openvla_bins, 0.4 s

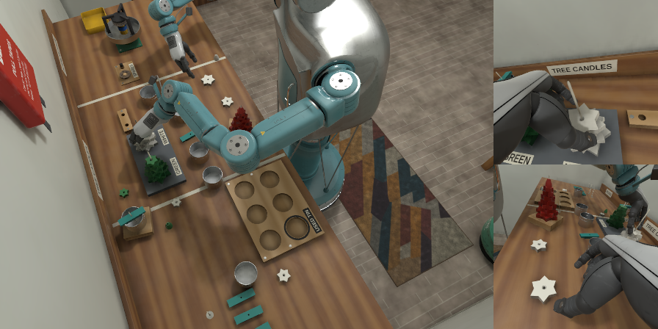R -198 -359 1280, 45 45 77, -3 87 -49, 43, tips 15 7 124, 15 86 125, 6 44 74. L -344 -101 1133, -37 22 90, 56 -72 40, 39, tips 15 -10 125, 15 -83 125, 7 -43 74. Base. Camera 1017, 0 -49 -87

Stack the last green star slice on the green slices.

128 128 128 128 128 128 113 128 128 128 128 128 128 128 128 128 137 125 81 126 135 137 102 128 128 128 128 128 128 128 128 128 128 128 128
